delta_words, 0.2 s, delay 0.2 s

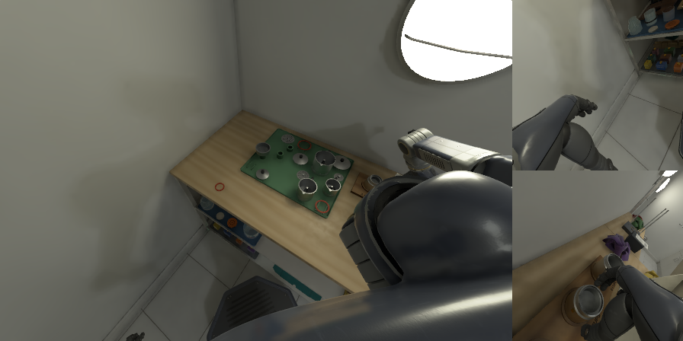R 582 590 363, 0 100 0, 93 0 -37, 68, tips 15 5 124, 24 88 125, 6 88 125, -10 40 66, -21 39 60. L -376 859 -125, 0 100 0, 50 0 -87, 96, tips 15 12 123, 21 -106 124, 4 -106 125, -13 -107 122, -28 -104 102. Base. Camera 1493, 0 80 60, 100 0 0

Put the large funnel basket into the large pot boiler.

R left 44 up 20 away 20 ccw 5 open 15t500493500i500508500m500508500r500500500l501500500 L right 0 tipaway 0 B500500500
